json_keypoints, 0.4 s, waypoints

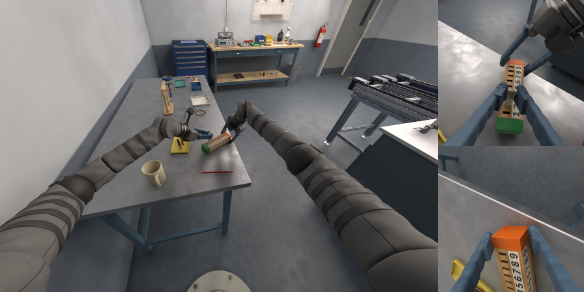R 782 -34 33, 34 29 -89, -68 -58 -45, 58. L 708 68 101, 53 -62 -57, -76 -65 0, 12. Camera 102 2 583, 73 1 -68, 2 -100 0
{"right": {"points": [741.1, -69.1, 140.2, 808.5, -11.6, 50.3, 755.6, -57.3, 15.3]}, "left": {"points": [644.1, 142.8, 169.1, 696.2, 57.7, 100.5, 720.2, 78.2, 100.6]}}

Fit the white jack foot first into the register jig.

{"right": {"points": [741.1, -69.7, 135.8, 807.8, -13.2, 45.6, 757.6, -56.6, 11.9]}, "left": {"points": [647.4, 139.9, 208.2, 703.8, 58.5, 139.8, 719.0, 71.5, 139.8]}}
